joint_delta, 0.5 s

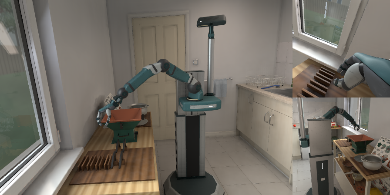R joints 65 50 72 11 34, 408 -676 247, 41 -7 -91, -4 -100 7, 21, tips 15 29 124, 21 64 126, 4 64 125. Torso joints 704. Base. Camera 1521 -385 668, -97 -1 -23, 1 100 -6

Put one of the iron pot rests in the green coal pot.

R414577539315637501t500500500i500500500m500500500 B500500500
